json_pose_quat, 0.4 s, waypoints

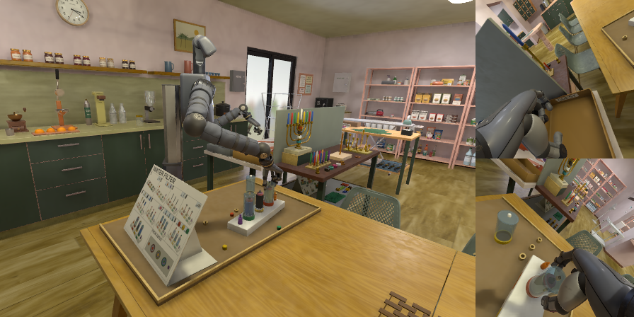R 389 -423 905, -1 -1 -100, 75 66 -1, 58, tips 15 10 124, 23 83 126, 7 83 125, -10 41 66, -22 39 60. L 460 320 1018, 0 0 -100, -86 51 0, 28, tips 16 -17 107, 16 -77 108, 6 -44 74, -10 -40 66, -21 -39 59. Base. Camera 55 -1550 1361, 14 95 -27, 99 -14 3
{"right": {"position": [0.389, -0.423, 0.905], "rotation": [0.001, -0.410, -0.912, 0.007], "gripper": 0.058, "thumb": [0.015, 0.010, 0.124], "index": [0.023, 0.083, 0.126], "middle": [0.007, 0.083, 0.125], "ring": [-0.010, 0.041, 0.066], "little": [-0.022, 0.039, 0.060]}, "left": {"position": [0.460, 0.320, 1.018], "rotation": [0.002, 0.495, -0.869, 0.001], "gripper": 0.028, "thumb": [0.016, -0.017, 0.107], "index": [0.016, -0.077, 0.108], "middle": [0.006, -0.044, 0.074], "ring": [-0.010, -0.040, 0.066], "little": [-0.021, -0.039, 0.059]}, "base": [0.000, 0.000, 0.000]}

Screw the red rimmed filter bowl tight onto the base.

{"right": {"position": [0.389, -0.421, 0.906], "rotation": [0.000, -0.044, -0.999, 0.002], "middle": [0.006, 0.083, 0.125], "little": [-0.021, 0.039, 0.059]}, "left": {"thumb": [0.016, -0.018, 0.107], "index": [0.016, -0.076, 0.107], "ring": [-0.010, -0.041, 0.066]}, "base": [0.000, 0.000, 0.001]}
